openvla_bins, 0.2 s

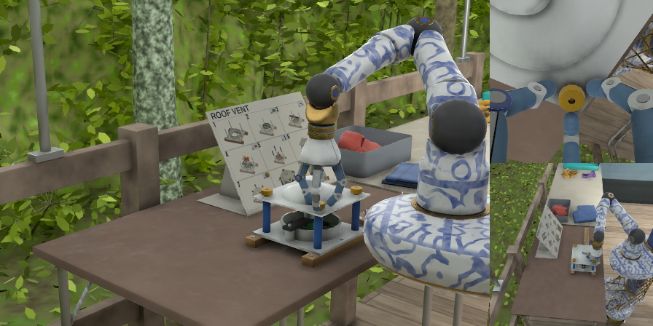R 166 85 1613, 0 96 28, 71 20 -67, 38, tips 0 -27 146, 23 13 146, -24 14 146. Base. Camera 665, 0 -96 -27

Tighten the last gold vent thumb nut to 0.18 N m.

128 128 128 128 128 128 68 128 128 128 128 128 128 128 128 128 128 128 128
